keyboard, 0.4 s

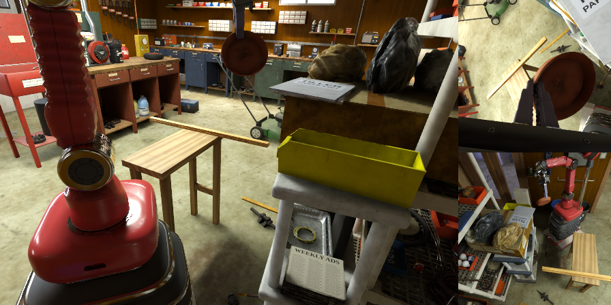R 33 19 893, 9 78 62, 27 58 -77, 6. Camera 815, 2 45 89, 100 -3 0

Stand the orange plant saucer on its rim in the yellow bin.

> d68 f2 s73 i1 e9 l2 x6
